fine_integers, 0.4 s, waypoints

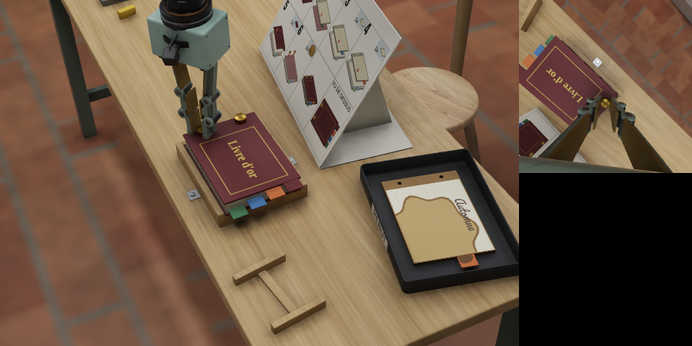R 872 -464 87, 0 0 -100, 58 -81 0, 22. Camera 1245 753 1130, -27 -68 -68, -91 41 -5
87239,-46427,8696,-29905,-9572,29,2172

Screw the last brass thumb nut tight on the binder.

87240,-46426,8701,-31387,719,21,947
